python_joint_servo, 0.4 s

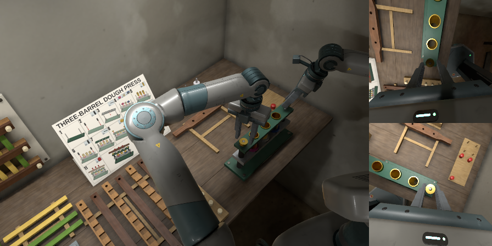R joints 112 51 -97 108 -79 76 16, 627 -234 200, 26 23 -94, 65 -76 0, 31. L joints 114 18 -93 106 -67 89 37, 507 8 209, 0 0 -100, -76 -65 0, 42. Torso joints 581. Base. Camera -39 345 997, 65 -14 -75, -28 -96 -6
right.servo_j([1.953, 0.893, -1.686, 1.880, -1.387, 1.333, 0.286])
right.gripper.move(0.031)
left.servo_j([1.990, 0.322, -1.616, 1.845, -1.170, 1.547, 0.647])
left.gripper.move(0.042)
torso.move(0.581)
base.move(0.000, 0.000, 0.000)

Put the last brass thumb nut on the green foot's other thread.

right.servo_j([1.936, 0.897, -1.691, 1.890, -1.405, 1.317, 0.291])
right.gripper.move(0.021)
